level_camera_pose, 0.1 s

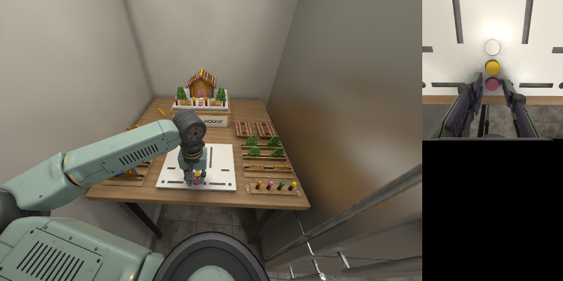R -56 463 286, 0 100 0, 100 0 -4, 35. Base. Head 0 43. Camera 504, 0 68 73, 100 0 0
R486616321500600500600500496035 B500500500 E500500

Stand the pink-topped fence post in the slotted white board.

R487614321
